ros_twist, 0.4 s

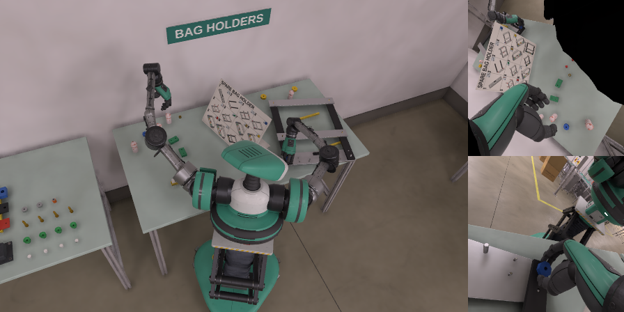R 496 -210 46, 1 0 -100, -100 1 -1, 25, tips 15 28 123, 24 68 125, 6 68 124, -10 40 61, -21 39 55. L 478 516 356, -4 46 -89, -7 89 46, 44, tips 15 -17 125, 21 -76 125, 4 -76 125, -12 -77 122, -27 -79 109. Base. Camera -754 53 1652, 60 3 -80, 12 -99 6

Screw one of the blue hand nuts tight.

right_twist: {linear: {x: -0.002, y: 0.000, z: -0.002}, angular: {x: 0.01, y: -0.01, z: -1.69}}
right_gripper: {position: 0.010}
right_thumb: {thumb_x: -0.001, thumb_y: -0.004, thumb_z: 0.005}
right_index: {index_x: 0.001, index_y: 0.001, index_z: 0.002}
right_middle: {middle_x: 0.000, middle_y: 0.001, middle_z: 0.003}
right_ring: {ring_x: 0.000, ring_y: 0.001, ring_z: -0.008}
right_little: {little_x: -0.002, little_y: 0.002, little_z: -0.006}
left_twist: {linear: {x: 0.000, y: 0.000, z: 0.000}, angular: {x: 0.00, y: 0.00, z: 0.00}}
left_gripper: {position: 0.044}
left_thumb: {thumb_x: 0.000, thumb_y: 0.000, thumb_z: 0.000}
left_index: {index_x: 0.000, index_y: 0.000, index_z: 0.000}
left_middle: {middle_x: 0.000, middle_y: 0.000, middle_z: 0.000}
left_ring: {ring_x: 0.000, ring_y: 0.000, ring_z: 0.000}
left_little: {little_x: 0.000, little_y: 0.000, little_z: 0.000}
cmd_vel: {linear: {x: 0.000, y: 0.000}, angular: {z: 0.000}}
